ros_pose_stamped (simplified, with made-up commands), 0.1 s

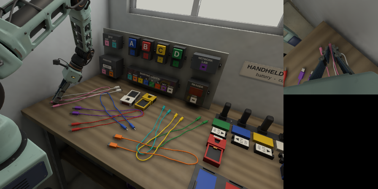R 379 317 825, -50 28 -82, 49 87 0, 11. Base. Camera -10 -394 1307, 75 42 -52, 53 -84 8
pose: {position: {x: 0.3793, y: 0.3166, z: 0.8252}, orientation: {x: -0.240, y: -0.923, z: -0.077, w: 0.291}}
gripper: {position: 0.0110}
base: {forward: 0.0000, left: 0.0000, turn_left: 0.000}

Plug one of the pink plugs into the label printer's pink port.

pose: {position: {x: 0.3829, y: 0.3155, z: 0.8415}, orientation: {x: -0.248, y: -0.922, z: -0.077, w: 0.286}}
gripper: {position: 0.0000}
base: {forward: -0.0002, left: 0.0000, turn_left: 0.000}
